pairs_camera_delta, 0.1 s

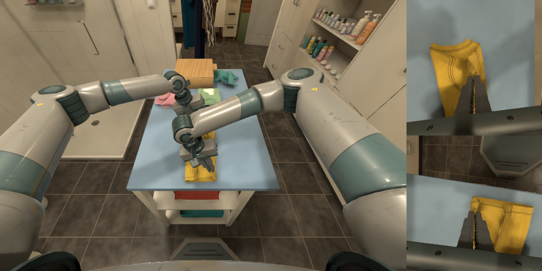R 33 138 657, 35 60 72, -94 22 27, 5. L -4 -48 763, 41 58 70, 91 -26 -32, 5. Base. Head 0 50. Camera 636, 0 -64 -77

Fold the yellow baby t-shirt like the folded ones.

R: position x=-4 y=+6 z=+7 rotation rx=+0.2 ry=+3.1 rz=-2.6 grip=+2 | L: position x=-19 y=+18 z=+21 rotation rx=-0.1 ry=+3.9 rz=-3.2 grip=+2 | base forward=+0 left=+0 turn_left=+0.0 | head pan=-0.1 tilt=+0.0
